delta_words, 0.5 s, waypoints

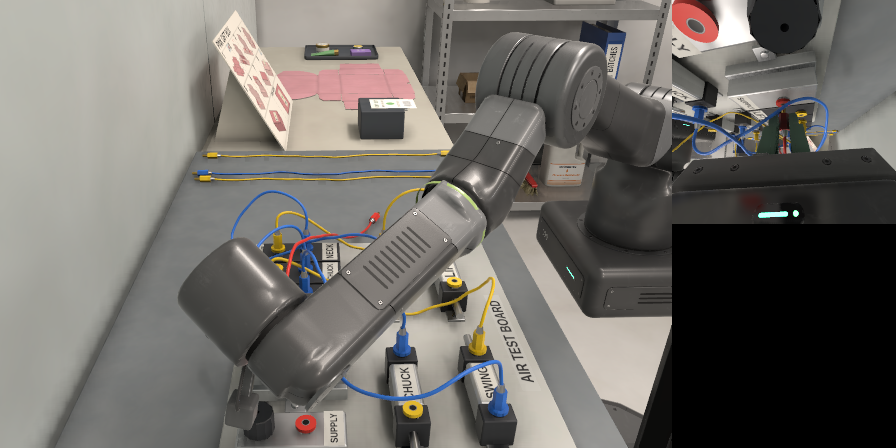R -59 431 563, 7 69 72, -100 1 9, 12. Base. Camera 524, 0 47 88, 100 0 0

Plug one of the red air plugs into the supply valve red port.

R down 19 tipaway 0 close 12 B500500500
